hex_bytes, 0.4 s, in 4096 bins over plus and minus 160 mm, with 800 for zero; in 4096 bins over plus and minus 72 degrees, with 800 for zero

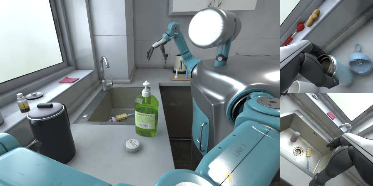R 119 167 1017, 0 100 0, -100 0 6, 96, tips 15 -12 123, 21 106 124, 4 106 125. L -331 361 159, -1 100 0, 100 1 1, 58, tips 15 -8 124, 21 -81 125, 4 -81 125. Base. Camera 695, -1 39 92, 100 1 0

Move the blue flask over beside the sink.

8008008008008008000008008008008008008008008008008027F57A48008008008EA8067E37F28058227F17F582F7FC800800800
